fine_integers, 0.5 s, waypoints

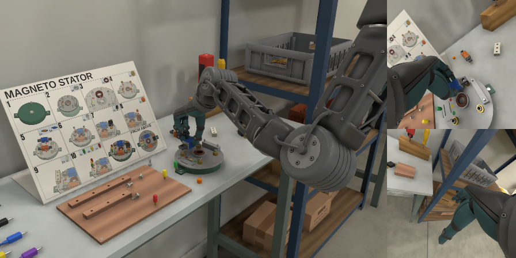R 384 -29 169, 0 0 -100, 100 1 0, 96, tips 15 -12 123, 21 106 124, 4 106 125, -13 107 122. L 427 527 63, 0 1 -100, -85 -53 -1, 20, tips 15 -29 124, 23 -64 125, 6 -64 125, -11 -43 56. Base. Camera -501 780 529, 88 -25 -41, -27 -96 1
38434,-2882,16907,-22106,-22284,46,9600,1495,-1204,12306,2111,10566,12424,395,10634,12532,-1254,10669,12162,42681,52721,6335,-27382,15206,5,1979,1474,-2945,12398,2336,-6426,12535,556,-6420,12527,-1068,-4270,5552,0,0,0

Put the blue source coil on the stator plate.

38419,-2903,16903,-22107,-22283,49,9600,1492,-1200,12307,2113,10562,12425,393,10631,12533,-1256,10665,12164,42637,52614,5476,-27224,15274,-97,527,1585,-3886,12144,2273,-5926,12406,620,-5963,12384,-1071,-4273,5545,2,1,0
